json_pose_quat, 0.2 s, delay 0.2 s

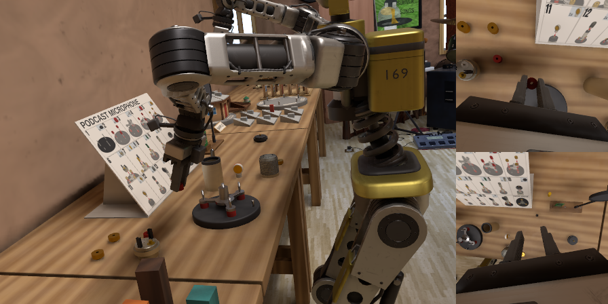R 448 -317 1149, 32 9 -94, 28 -96 0, 35. L 434 148 917, 37 -6 -93, -18 -98 0, 20. Base. Camera 29 1023 1256, 28 -92 -28, -96 -26 -13
{"right": {"position": [0.448, -0.317, 1.149], "rotation": [0.024, -0.976, -0.137, -0.167], "gripper": 0.035}, "left": {"position": [0.434, 0.148, 0.917], "rotation": [0.016, 0.978, -0.086, 0.191], "gripper": 0.020}, "base": [0.000, 0.000, 0.000]}

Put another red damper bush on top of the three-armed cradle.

{"left": {"position": [0.390, 0.115, 0.916], "rotation": [0.035, 0.965, -0.165, 0.198], "gripper": 0.010}}
